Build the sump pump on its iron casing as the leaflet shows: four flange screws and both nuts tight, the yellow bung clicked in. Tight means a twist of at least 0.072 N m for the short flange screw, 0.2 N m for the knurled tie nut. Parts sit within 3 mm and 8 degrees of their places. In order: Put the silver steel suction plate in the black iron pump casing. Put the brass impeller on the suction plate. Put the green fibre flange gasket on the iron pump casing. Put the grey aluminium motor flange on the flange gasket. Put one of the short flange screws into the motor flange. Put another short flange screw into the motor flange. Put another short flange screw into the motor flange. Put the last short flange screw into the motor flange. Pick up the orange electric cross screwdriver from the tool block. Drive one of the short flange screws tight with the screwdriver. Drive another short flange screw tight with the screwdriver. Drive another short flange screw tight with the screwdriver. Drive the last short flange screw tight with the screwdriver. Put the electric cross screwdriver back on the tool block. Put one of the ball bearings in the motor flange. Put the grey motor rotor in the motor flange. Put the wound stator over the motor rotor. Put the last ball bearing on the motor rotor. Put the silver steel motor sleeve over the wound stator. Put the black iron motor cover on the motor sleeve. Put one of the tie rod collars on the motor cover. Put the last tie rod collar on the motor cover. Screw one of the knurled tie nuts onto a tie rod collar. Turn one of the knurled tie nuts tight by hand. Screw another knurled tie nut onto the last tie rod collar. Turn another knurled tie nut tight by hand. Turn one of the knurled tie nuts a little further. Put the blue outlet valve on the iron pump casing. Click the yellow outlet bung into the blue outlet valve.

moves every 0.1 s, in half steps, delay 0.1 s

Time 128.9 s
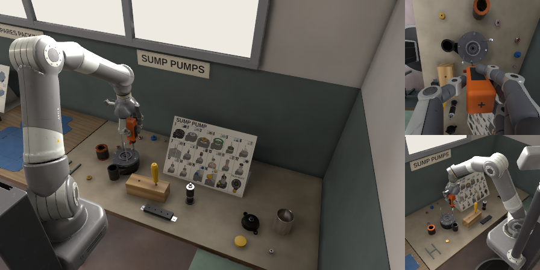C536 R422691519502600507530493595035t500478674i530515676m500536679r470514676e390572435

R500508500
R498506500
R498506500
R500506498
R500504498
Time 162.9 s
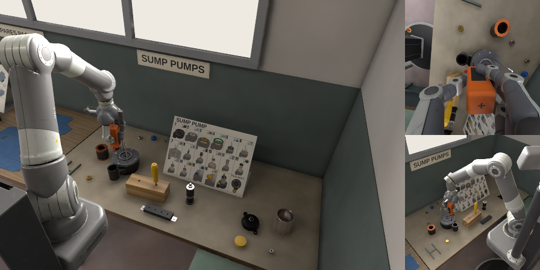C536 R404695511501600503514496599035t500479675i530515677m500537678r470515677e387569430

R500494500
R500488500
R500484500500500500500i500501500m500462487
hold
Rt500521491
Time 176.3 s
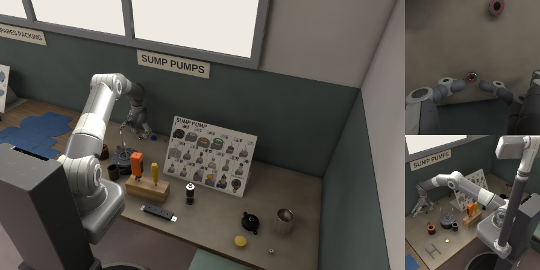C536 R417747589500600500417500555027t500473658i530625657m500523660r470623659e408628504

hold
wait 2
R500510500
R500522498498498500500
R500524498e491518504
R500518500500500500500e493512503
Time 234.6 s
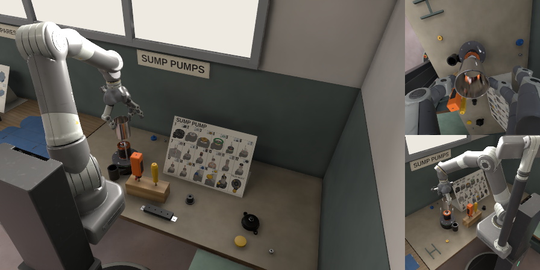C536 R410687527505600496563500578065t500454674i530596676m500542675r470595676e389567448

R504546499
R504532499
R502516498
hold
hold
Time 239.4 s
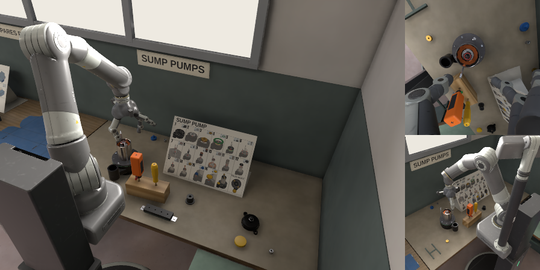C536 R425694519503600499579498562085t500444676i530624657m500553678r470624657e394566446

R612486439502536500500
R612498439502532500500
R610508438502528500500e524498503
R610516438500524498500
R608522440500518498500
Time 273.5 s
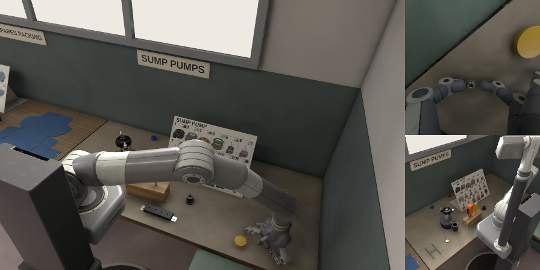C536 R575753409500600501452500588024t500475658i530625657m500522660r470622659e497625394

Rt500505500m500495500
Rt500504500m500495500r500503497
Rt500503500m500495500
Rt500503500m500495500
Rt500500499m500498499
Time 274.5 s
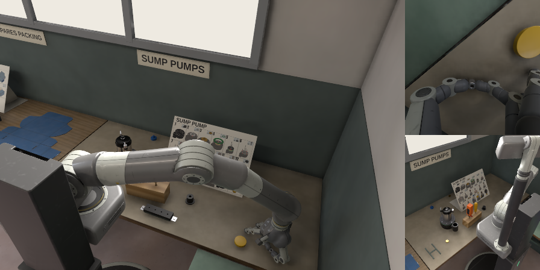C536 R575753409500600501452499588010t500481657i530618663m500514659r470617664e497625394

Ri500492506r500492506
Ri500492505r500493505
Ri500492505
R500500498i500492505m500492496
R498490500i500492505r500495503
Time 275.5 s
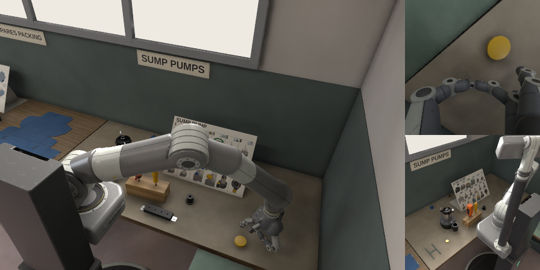C536 R564742420501600501452500588010t500481657i530599675m500514660r470603673e491609398

R413458579i500496502r500495502
R413460579
R413460577
R412460574r500497501
R410460574
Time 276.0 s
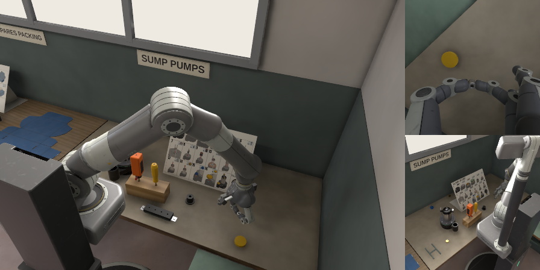C536 R539731441501600500452500588010t500481657i530595676m500514660r470597675e478590409

R412460576
R412460574e451456529
R410460572e450458527
R408460572e447460528
R408460572
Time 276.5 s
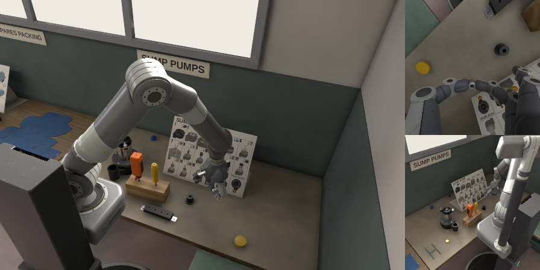C536 R513720461501600500452500588010t500481657i530595676m500514660r470595676e463577418

R409460570
R409460570500496502500
R407462569500482502500
R407462569502468502500
R407464569502460502500
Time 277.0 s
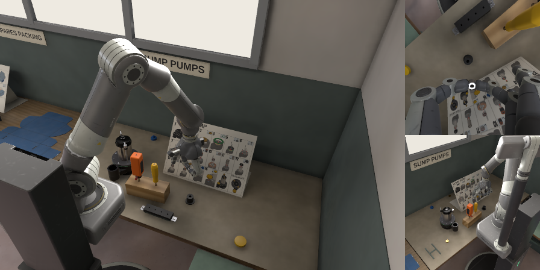C536 R487709481501600500441500581010t500481657i530595676m500514660r470595676e447568424

R407466569502452502500
R405468569502446502500
R403470568502444502500
R403472568501440504500
R403474568501436504500e501504516
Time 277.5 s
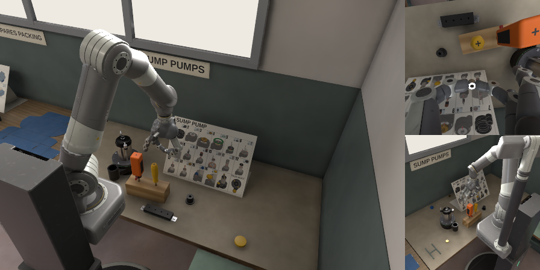C536 R460700500499600501408499540010t500481657i530595676m500514660r470595676e438565428

R403480568502436502500
R402482570502436502500
R401486570499436504500
R401490570499438504500
R401494570502442502500
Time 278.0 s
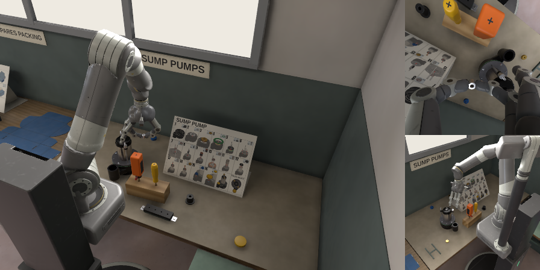C536 R432695519497600499402497479010t500481657i530595676m500514660r470595676e441569439

R401500570502450502500
R406506565500466502500
R417512559500482502500
R433516548502494500500
R450520535
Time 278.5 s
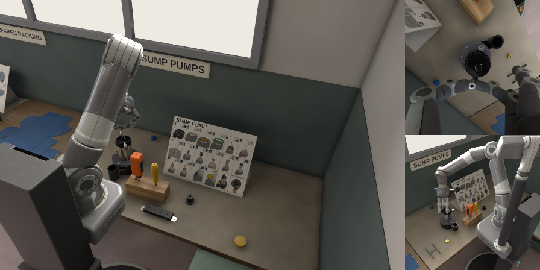C536 R408697536496600498412496452010t500481657i530595676m500514660r470595676e441578458

R474524517
R493524507
R500514500
hold
hold
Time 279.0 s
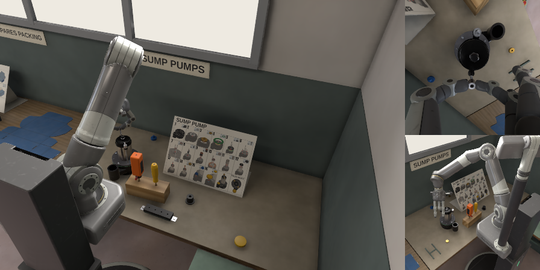C536 R404702538496600499412496453010t500481657i530595676m500514660r470595676e441580462

hold
hold
R502502500
R504506499
R504508499
R502510500
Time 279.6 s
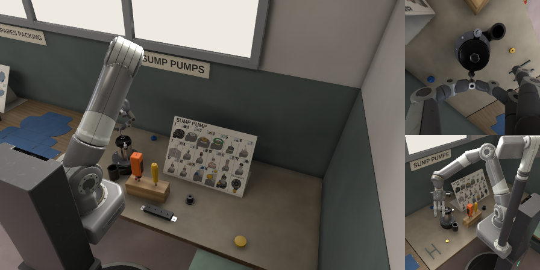C536 R405703538496600499412496452010t500481657i530595676m500514660r470595676e441581463

R500510500
R498510500
R498512500
R500498500t500503499m500492496
hold
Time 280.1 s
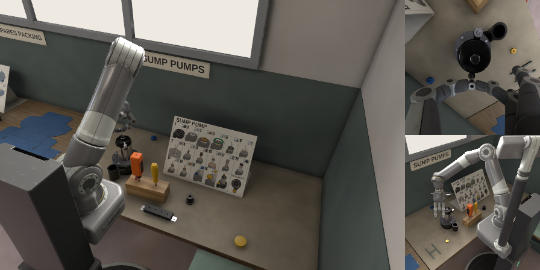C536 R405705538496600499412496453010t500481657i530595676m500514659r470595676e441581463

hold
hold
hold
hold
R500494500
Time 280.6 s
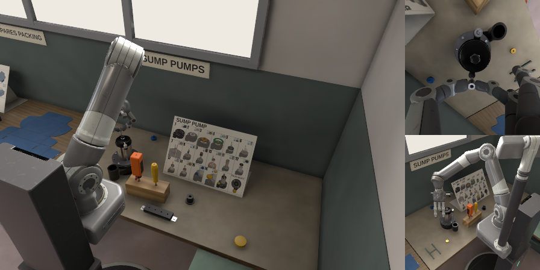C536 R405704538496600499412496453010t500481657i530595676m500514659r470595676e441581463

R500490500
hold
hold
R500500500
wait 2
R498500498
R498504498498498500500
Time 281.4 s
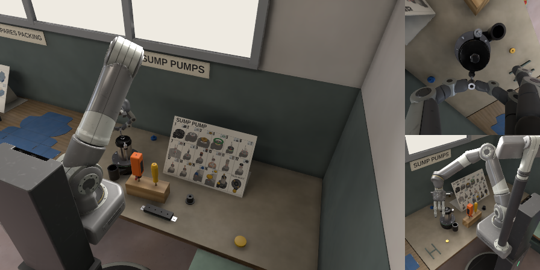C536 R405703538496600499412496453010t500480657i530595676m500514659r470595676e441581462

R498506498
R500508500
R500510500
R498510500
R500510500
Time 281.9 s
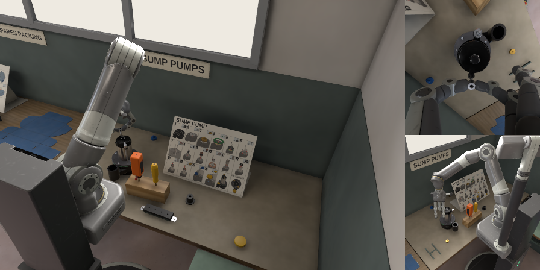C536 R404705538496600498413496452010t500480657i530595676m500514659r470595676e441582464

R500510498
R500510498
R500510500
R500512500t500505498m500493497
R502510500
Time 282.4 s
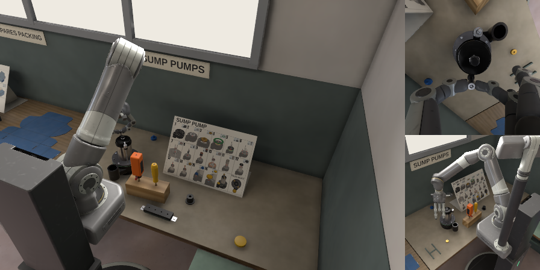C536 R404708538496600498412496452010t500480657i530595676m500514659r470595676e441583465

R502508498
R500510498
R500512500
R500510500
R500508498
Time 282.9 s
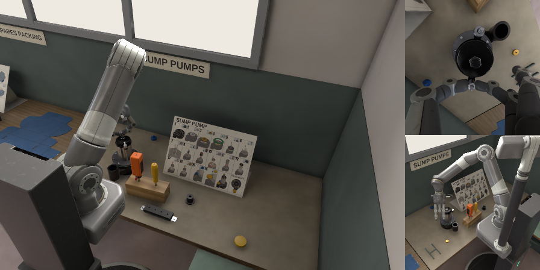C536 R404711538496600498412496452010t500481657i530595676m500514659r470595676e442584467

R500506498
R500504498
hold
hold
Rt500503499m500494498
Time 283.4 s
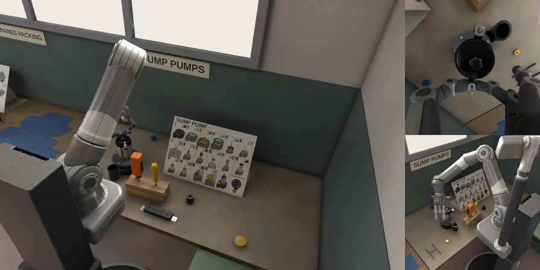C536 R404712538496600498412496452010t500481657i530595676m500514659r470595676e442584467

Rt500501499m500498499
Rt500499500m500501500
Rt500498500m500502500
Rt500497500m500503500
R500500500t500495500m500504500
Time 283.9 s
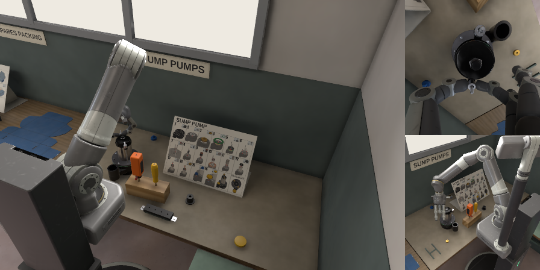C536 R404712537496600498412496452015t500479657i530595676m500516660r470595676e442584467

Rt500494500i500515492m500507500r500514493
Rt500497500i500519489r500520489
Ri500519489r500519488
Ri500516489r500515489
R500496500i500511491r500511492
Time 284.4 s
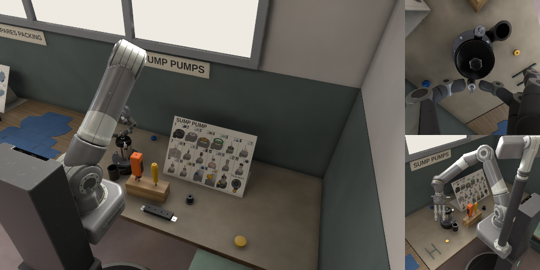C536 R404712537496600498412496452026t500474657i530617663m500523660r470617663e442584467

R500478500500502500500i500507494r500507494
R498458500500508500500i500505496r500503497
R491444494500528500500r500502498
R482440486500550500500r500503497
R474456477500560498500
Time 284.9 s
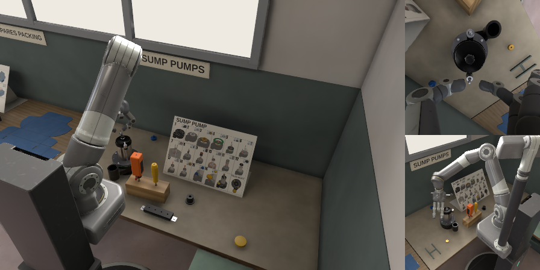C536 R402700536496600499404496472026t500474657i530623659m500523660r470621661e437578460

R468480465498564498500r500505496
R463504458498566500500r500505496
R461520451500566500500
R458536447500566498500
R454548446498564498500
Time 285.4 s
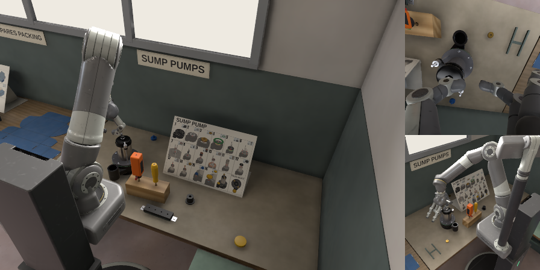C536 R392702524498600501406498535026t500474657i530623658m500523660r470624657e425570454

R453556448498562500500
R455562450500562500500
R454570452500560500500
R452576456500558500500
R452578462498556500500
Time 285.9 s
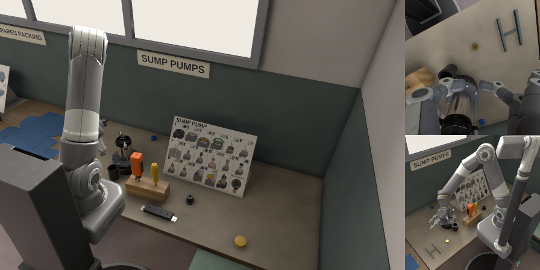C536 R379721510499600501442499581026t500474657i530623658m500523660r470625657e413573461

R454582464498556500500
R457582471500554500500
R465576481500546500500
R476564489500536500500
R489546496502524500500
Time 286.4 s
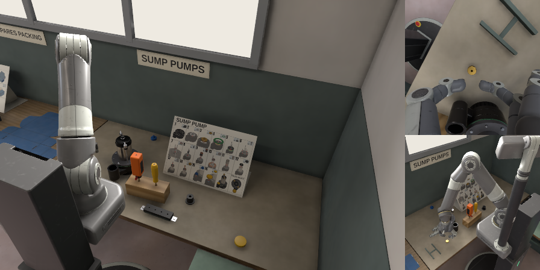C536 R369743504500600499485501599026t500474657i530623658m500523660r470625657e396583475

R496528499502512500500
hold
hold
hold
R500500500
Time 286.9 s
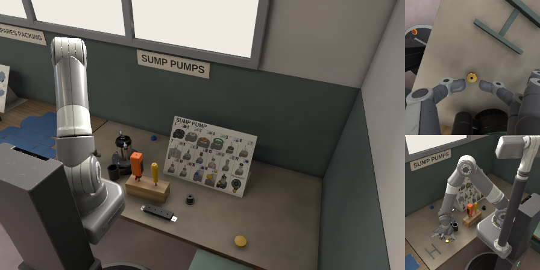C536 R368746504500600500490500599026t500474657i530623658m500523660r470625657e393585476

hold
hold
R500510498
R500522498
R500524500
R500518500
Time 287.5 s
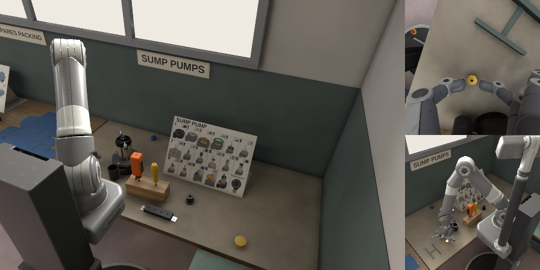C536 R368750503500600500490500599026t500474657i530623658m500523660r470625657e391588479

R500508500
hold
R500500500
hold
Rt500504500m500496500
Rt500505500
Rm500495500
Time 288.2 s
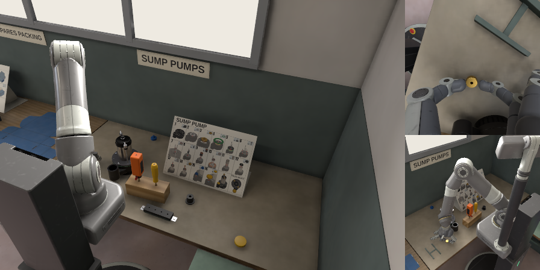C536 R368751504500600500490500599021t500477657i530623658m500521660r470625657e390589479

Rt500503500m500495500
Rt500499500m500499500
Rt500501499i500500499m500497498r500498501
Rt500503498i500496503m500494497r500494505
Ri500492506m500493497r500493506
Rt500505498i500493506m500492497r500492506
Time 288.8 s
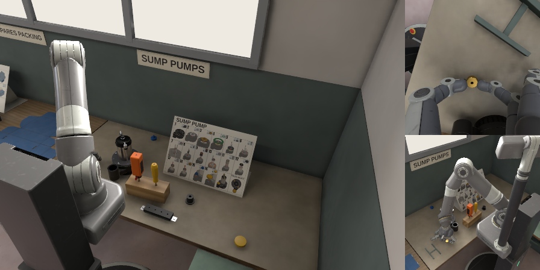C536 R368751504500600500490500599018t500477658i530615665m500519660r470620661e390589479

Ri500495503r500492506
Ri500498502r500492506
Ri500497502r500492505
Ri500493504r500492505
R500498498i500495503r500492505
